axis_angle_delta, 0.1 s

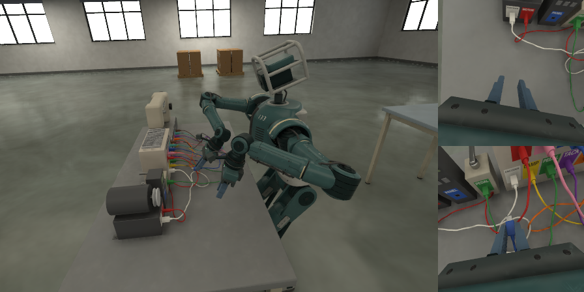R 434 63 83, 61 0 -79, -1 -100 -1, 17. L 357 370 158, 37 -7 -93, -18 -98 0, 29. Base. Camera 417 1030 672, -8 -89 -45, -99 11 -3

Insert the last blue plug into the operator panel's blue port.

right position: 0.0 0.0 0.0; gripper: 0.0
left position: 0.0 0.0 0.0
base: 0.0 0.8 0.0
